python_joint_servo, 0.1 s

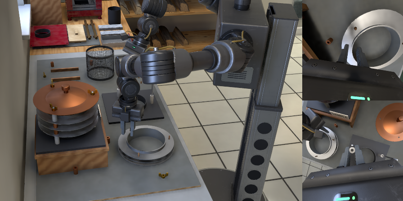R joints 115 -9 -104 99 -54 -4 -29, 479 161 219, 32 38 -87, 77 -64 0, 15. L joints 109 51 -127 119 -65 0 -122, 441 362 72, 0 0 -100, -99 11 0, 24. Torso joints 722. Base. Camera 215 1630 1019, 9 -84 -53, -99 -13 3
right.servo_j([2.008, -0.155, -1.809, 1.731, -0.934, -0.077, -0.501])
right.gripper.move(0.015)
left.servo_j([1.904, 0.883, -2.212, 2.074, -1.142, 0.006, -2.128])
left.gripper.move(0.024)
torso.move(0.722)
base.move(0.000, 0.000, 0.000)

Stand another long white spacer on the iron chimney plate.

right.servo_j([1.997, -0.172, -1.816, 1.727, -0.930, -0.097, -0.503])
right.gripper.move(0.000)
left.servo_j([1.905, 0.884, -2.212, 2.076, -1.142, 0.005, -2.127])
